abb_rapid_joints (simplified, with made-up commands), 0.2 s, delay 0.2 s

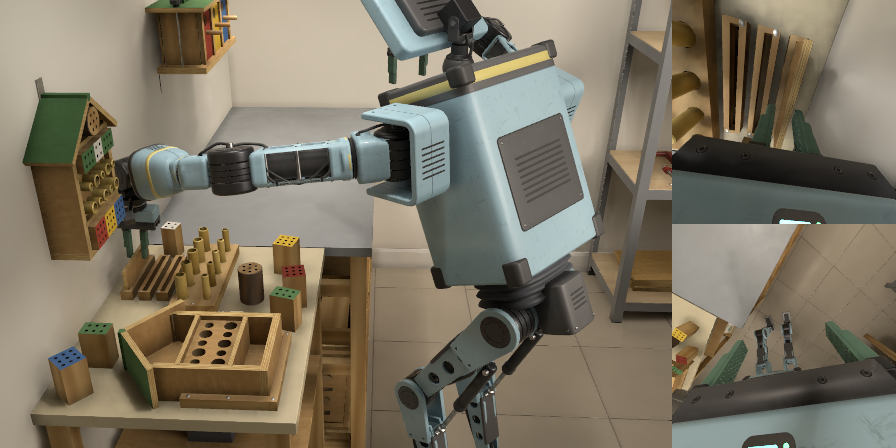R joints 130 37 -66 110 -65 115 -99, 399 -166 1175, 0 0 -100, 0 -100 0, 110. L joints 110 55 -100 44 -84 75 -57, 570 602 856, 3 4 -100, 73 68 5, 25. Torso joints 420. Base. Camera -837 1251 1665, 66 -61 -45, -68 -73 -1
T_ROB_R: MoveAbsJ [130.4,36.9,-66.3,109.6,-65.4,115.4,-99.0], v10, fine, tool0;
T_ROB_R: g_MoveTo 110.0;
T_ROB_L: MoveAbsJ [109.6,54.7,-100.2,44.3,-83.9,75.5,-57.2], v10, fine, tool0;
T_ROB_L: g_MoveTo 24.9;
Set_torso [420.3];
Set_base [0.0,0.0,0.0];

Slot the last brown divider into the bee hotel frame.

T_ROB_L: MoveAbsJ [109.7,54.7,-100.2,44.5,-83.9,75.6,-57.1], v10, fine, tool0;
T_ROB_L: g_MoveTo 0.0;
